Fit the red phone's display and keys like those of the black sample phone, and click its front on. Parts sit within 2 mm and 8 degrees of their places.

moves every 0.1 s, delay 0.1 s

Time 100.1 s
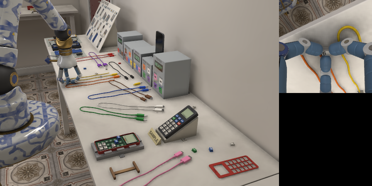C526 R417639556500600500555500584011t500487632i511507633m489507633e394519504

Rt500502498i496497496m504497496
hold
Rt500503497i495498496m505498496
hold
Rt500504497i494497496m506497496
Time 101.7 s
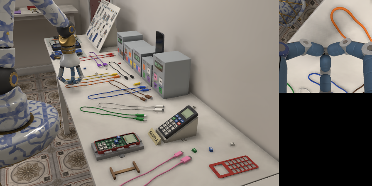C526 R424632540500600501580500559009t500488632i511506632m489506632e394512488

R528493441499535500500t500510492i486493489m514492489
R528494441499535500500t500511492m515492488
R528496441499535500500t500511491i485492488m515491487
R528498441499535499500t500512491i484491487m516491487
R529499441499535499500m517491486
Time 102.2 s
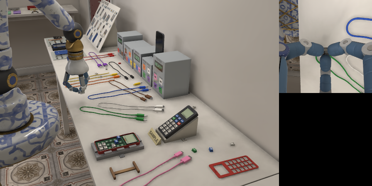C526 R440628507499600501600501495008t500488632i511506632m489506632e395508471

R529499441498535500500
R529499440498535500500
R528500441498535499500
R528500440499535499500e515503510
R529501440499535499500m516491487
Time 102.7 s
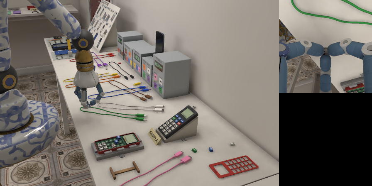C526 R454627477499600501578501437008t500488632i511506632m489506632e397508466

R529501440498535499500
R529501440498535500500
R528501440498534500500
R526502444498532499500t500511491i485492488
R523502451499528499500
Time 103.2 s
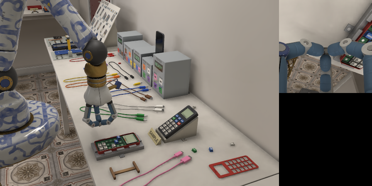C526 R468628446499600501525501403008t500488632i511506632m489506632e414513474

R518503463499522499500
R513504473499516499500
R508505482499510500500
R505505489499506500500
R503505496
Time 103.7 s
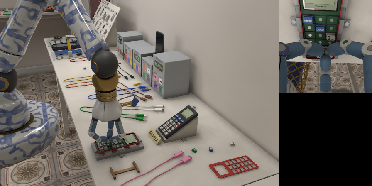C526 R477629428500600500489500401008t500488632i511506632m489506632e429520473

R501504499
hold
R500502499
hold
R500500500
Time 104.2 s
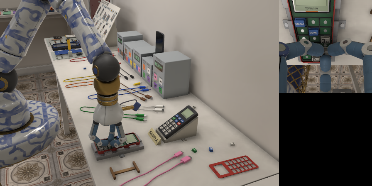C526 R478631427500600500486500401008t500488632i511506632m489506632e431521473

hold
hold
R500502500500501500500
R500504500
R501504500
R501503501
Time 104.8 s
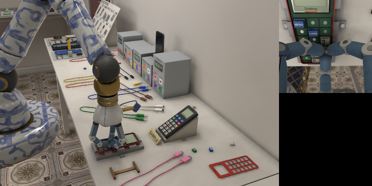C526 R478632427500600500486500401008t500488632i511506632m489506632e432521473

hold
hold
R500500500
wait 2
Rt500506496i492496495m508495494
Rt500499500i499500500m501500500
Ri501500500m499500500
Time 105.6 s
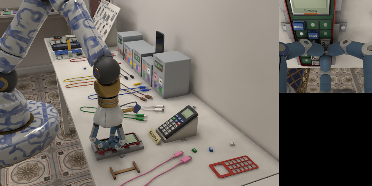C526 R478633427500600500486500401008t500488632i511506632m489506633e432522473

Rt500498500i502501500m498501500
Rt500497500i503502500m497502500
Rt500496500i503502500m496502500
hold
Ri502501500
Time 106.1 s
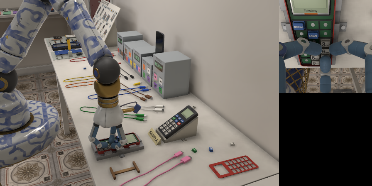C526 R478633427500600500486500401015t500484632i513508632m486508633e432522473

hold
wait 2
R500495504500499500500t500500501
R500490509500496500500
R499490521500491500500
R499493533500487500500
